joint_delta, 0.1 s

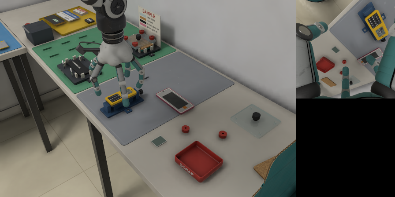R joints -27 27 109 0 44 6, 511 228 189, 0 -1 -100, 93 36 -1, 109, tips 0 -67 147, 112 -36 129, 35 49 147, -35 49 147, -112 -36 129. Torso joints 746. Camera 464 -504 706, 14 77 -62, 98 -21 -3

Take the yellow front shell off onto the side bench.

R474525474498498727482t500508500i500500500m493491500r507491500l500500500
